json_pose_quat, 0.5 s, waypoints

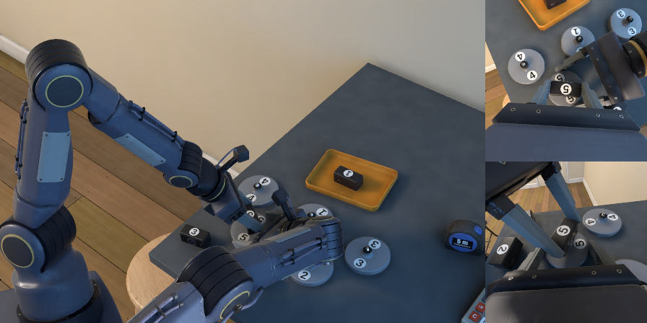R 462 258 887, -49 70 -53, 82 57 0, 89. L 458 266 928, 50 6 -86, 12 -99 0, 59. Camera 357 -824 2162, 7 71 -70, 97 -20 -11
{"right": {"position": [0.462, 0.258, 0.887], "rotation": [0.432, -0.406, -0.773, -0.225], "gripper": 0.089}, "left": {"position": [0.458, 0.266, 0.928], "rotation": [0.017, -0.964, -0.058, -0.260], "gripper": 0.059}}

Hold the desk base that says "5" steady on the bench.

{"right": {"rotation": [0.433, -0.403, -0.774, -0.228], "gripper": 0.073}, "left": {"position": [0.458, 0.265, 0.924], "rotation": [-0.030, -0.958, 0.126, -0.255], "gripper": 0.047}}
